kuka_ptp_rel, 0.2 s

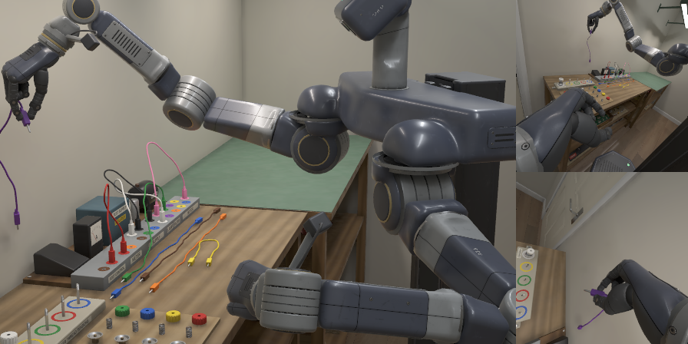R joints 34 106 -45 42 65 -92 -23, 655 -333 432, 11 -22 -97, 92 40 1, 1, tips 16 35 124, 16 57 125, 6 45 63, -10 43 56, -22 42 51. L joints 89 72 -80 97 143 -94 -20, 305 242 242, -56 -60 -56, -63 75 -17, 14, tips 15 -26 124, 15 -67 125, 7 -44 74, -10 -40 66, -21 -39 59. Torso joints 590. Base. Camera 611 1249 681, -26 -94 -24, -96 26 0

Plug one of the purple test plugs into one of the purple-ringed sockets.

R: PTP_REL {A1 7.44, A2 -3.16, A3 2.59, A4 16.79, A5 2.89, A6 -5.10, A7 2.60}
R: GRIP(0.0)
R: SET_thumb({thumb_x 0.6, thumb_y 5.6, thumb_z -2.6})
R: SET_index({index_x 1.0, index_y -5.4, index_z -2.5})
L: PTP_REL {A1 -0.03, A2 -0.05, A3 -0.02, A4 -0.13, A5 -0.03, A6 -0.07, A7 -0.08}
L: GRIP(13.4)
